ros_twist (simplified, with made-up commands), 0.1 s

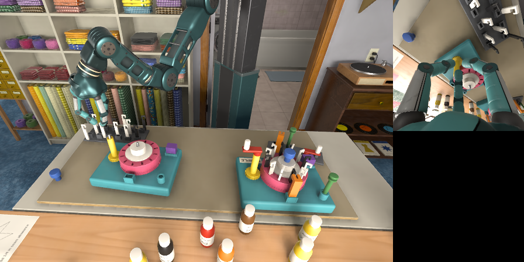R 563 174 177, -1 2 -100, -98 21 1, 17, tips 0 -17 152, 15 9 152, -14 8 152. Base. Camera 570 830 559, -39 -70 -59, -87 49 0

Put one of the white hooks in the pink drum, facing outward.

twist: {linear: {x: 0.011, y: -0.223, z: -0.034}, angular: {x: -0.01, y: 0.02, z: -0.56}}
gripper: {position: 0.001}
thumb: {thumb_x: 0.000, thumb_y: 0.000, thumb_z: 0.000}
index: {index_x: 0.000, index_y: 0.000, index_z: 0.000}
middle: {middle_x: 0.000, middle_y: 0.000, middle_z: 0.000}
cmd_vel: {linear: {x: 0.000, y: 0.000}, angular: {z: 0.00}}
